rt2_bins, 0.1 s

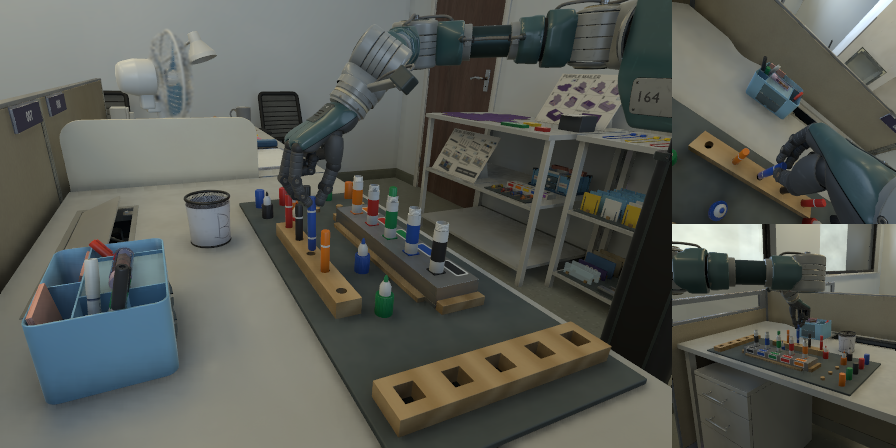R 643 -135 125, 1 1 -100, 100 -1 1, 4, tips 16 39 124, 21 59 123, 4 59 122, -10 40 66, -21 39 59. Base. Camera 840 393 304, -38 -85 -36, -92 40 3

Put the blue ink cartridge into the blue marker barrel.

0 117 133 138 128 128 128 255 128 128 128 128 128 128 128 128 128 128 128 128 128 128 128 128 128 128
